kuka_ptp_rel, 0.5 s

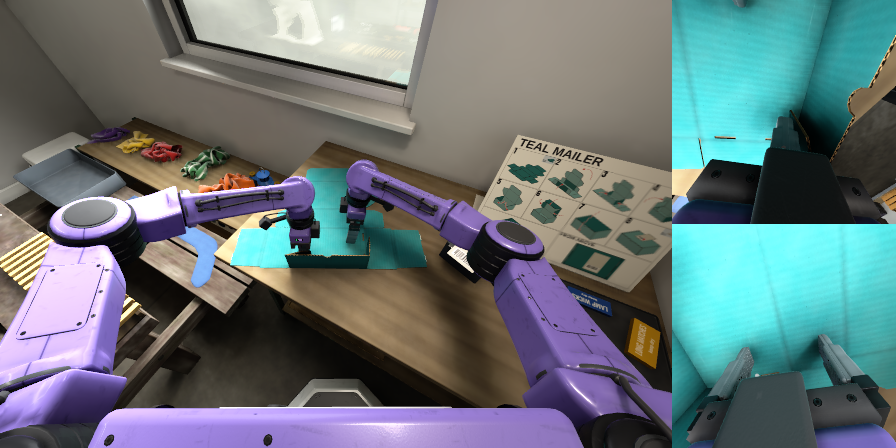R joints 75 14 94 61 -71 -95 -12, 596 -49 16, 1 10 -100, 100 -5 0, 94. L joints 90 27 73 88 -53 -93 -4, 487 88 31, -16 0 -99, -99 2 16, 0. Torso joints 725. Base. Head 0 52. Camera 122 -1 634, 62 0 -79, 0 -100 0

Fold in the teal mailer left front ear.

R: PTP_REL {A1 -0.01, A2 0.05, A3 0.02, A4 0.03, A5 0.00, A6 0.02, A7 -0.03}
R: GRIP(94.0)
L: PTP_REL {A1 -0.87, A2 -4.08, A3 1.64, A4 -8.80, A5 -6.94, A6 3.80, A7 -4.53}
L: GRIP(14.0)
